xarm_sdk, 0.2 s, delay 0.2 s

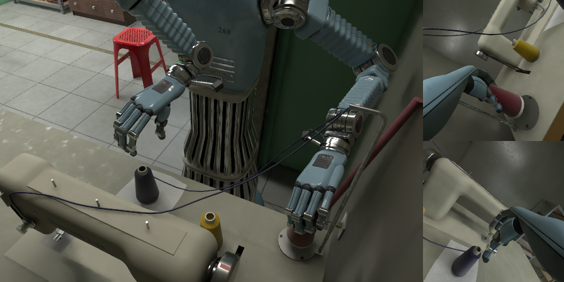R 434 -13 198, 22 -9 -97, 95 -21 24, 83, tips 16 40 127, 25 139 128, 6 139 127, -11 140 123, -28 143 106. L 417 386 105, 32 26 -91, -92 30 -24, 47, tips 16 -58 128, 24 -122 128, 6 -121 128, -11 -116 122, -28 -120 106. Camera 861 355 701, -67 -31 -68, -43 90 1
right.set_servo_cartesian([433.8, -13.0, 197.5, 166.3, 2.1, 77.2])
right.set_gripper_position(653)
right.move_thumb(16.4, 39.9, 127.3)
right.move_index(24.9, 139.2, 127.5)
right.move_middle(6.4, 139.5, 126.9)
right.move_ring(-11.2, 139.9, 122.8)
right.move_little(-27.9, 142.9, 106.4)
left.set_servo_cartesian([416.8, 385.8, 104.9, -165.5, 19.5, -103.1])
left.set_gripper_position(371)
left.move_thumb(16.2, -58.1, 127.9)
left.move_index(24.4, -122.0, 127.8)
left.move_middle(6.2, -121.3, 127.6)
left.move_ring(-11.1, -116.3, 122.3)
left.move_little(-27.8, -119.6, 106.2)

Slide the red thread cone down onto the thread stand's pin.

right.set_servo_cartesian([433.9, -13.2, 197.5, 166.3, 2.1, 77.1])
right.set_gripper_position(654)
right.move_thumb(16.2, 38.0, 126.8)
right.move_index(24.9, 139.1, 127.6)
right.move_middle(6.3, 140.1, 127.1)
right.move_ring(-11.2, 140.1, 122.8)
right.move_little(-28.0, 142.2, 106.6)
left.set_servo_cartesian([416.7, 385.6, 77.5, -165.5, 19.5, -103.1])
left.set_gripper_position(253)
left.move_thumb(16.8, -64.6, 127.6)
left.move_index(23.9, -115.2, 127.5)
left.move_middle(6.2, -117.7, 127.2)
left.move_ring(-11.1, -116.1, 122.3)
left.move_little(-27.8, -119.5, 106.2)
